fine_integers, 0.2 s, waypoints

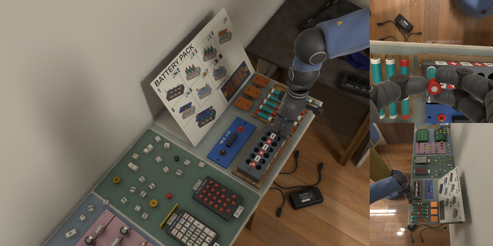R 691 -154 91, -3 6 -100, -49 87 6, 8, tips 0 -16 159, 15 14 161, -15 14 160. Base. Camera 227 318 1092, 53 -15 -83, -40 -91 -9
69118,-15425,9078,7933,-30256,-949,791,0,-1646,15911,1517,1397,16067,-1517,1394,16034,0,0,0

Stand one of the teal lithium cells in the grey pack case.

69119,-15433,9067,7934,-30254,-957,554,0,-1546,15811,1517,1297,15967,-1517,1294,15934,-5,0,-2
